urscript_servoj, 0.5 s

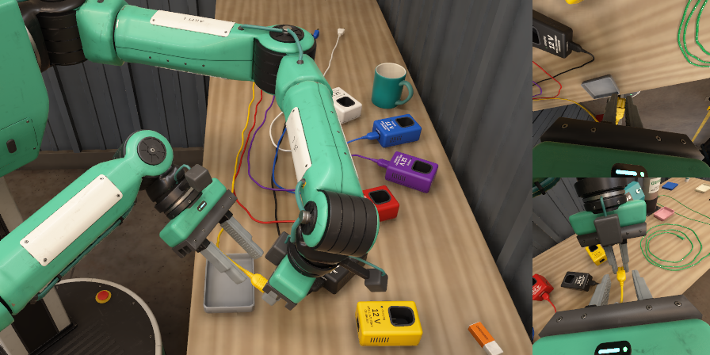R joints 80 -2 -88 98 -150 88 84, 582 194 192, 74 20 -64, 26 -97 0, 40. L joints 86 34 -88 76 -73 102 58, 627 209 151, -39 -10 -91, 26 -97 0, 15. Torso joints 654. Camera 928 -131 795, -50 54 -68, 73 68 0
servoj([1.3986, -0.0311, -1.5348, 1.7153, -2.6164, 1.5356, 1.4617]) # right
rq_move(162) # right
servoj([1.5016, 0.5951, -1.5287, 1.3183, -1.2807, 1.7847, 1.0183]) # left
rq_move(221) # left
set_torso([0.654])

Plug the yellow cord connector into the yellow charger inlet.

servoj([1.3919, -0.0328, -1.5389, 1.7028, -2.6244, 1.5217, 1.4588]) # right
servoj([1.5011, 0.5951, -1.5289, 1.3173, -1.2814, 1.7845, 1.0157]) # left
rq_move(255) # left
